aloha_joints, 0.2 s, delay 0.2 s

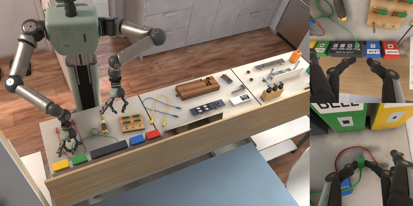R joints 64 25 -79 81 -60 -41 -152, 660 -90 30, 46 5 -89, 18 -98 4, 11, tips 0 -16 143, 23 77 145, 0 12 146, -23 83 144. L joints 112 47 -118 131 -66 -33 84, 544 215 209, 59 2 -81, -7 100 -3, 25, tips 0 22 145, 23 -102 129, 0 -20 146, -23 -102 129. Torso joints 845. Base. Camera 1575 116 1558, -61 19 -77, 20 98 7
[1.954, 0.823, -2.066, 2.279, -1.153, -0.569, 1.458, 0.20, 0.000, 0.022, 0.145, 0.023, -0.102, 0.129, 0.000, -0.020, 0.146, -0.023, -0.102, 0.129, 1.110, 0.438, -1.384, 1.411, -1.041, -0.718, -2.657, 0.08, 0.000, -0.016, 0.143, 0.023, 0.077, 0.145, 0.000, 0.012, 0.146, -0.023, 0.083, 0.144, 0.845, 0.000, 0.000, 0.000]

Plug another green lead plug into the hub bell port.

[1.954, 0.822, -2.066, 2.278, -1.154, -0.568, 1.459, 0.20, 0.000, 0.022, 0.144, 0.023, -0.102, 0.129, 0.000, -0.021, 0.147, -0.023, -0.102, 0.130, 1.099, 0.435, -1.398, 1.397, -1.009, -0.716, -2.676, 0.00, 0.000, -0.006, 0.139, 0.023, 0.077, 0.146, 0.000, -0.005, 0.138, -0.023, 0.089, 0.139, 0.845, 0.000, 0.000, 0.000]
